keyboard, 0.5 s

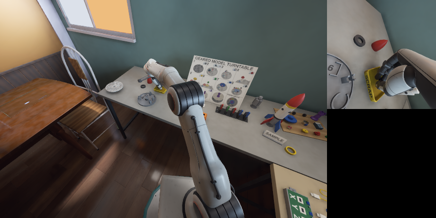R -27 600 810, 34 94 7, -20 0 98, 3, tips 20 56 176, 34 76 177, 8 84 177, -14 61 80, -31 59 73. Camera 635, 0 73 68, 100 0 0

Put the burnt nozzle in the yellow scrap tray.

> f1 z19 thumb 1 -10 1 index -1 13 1 middle 1 10 1 ring 0 -1 5 little -1 -1 1
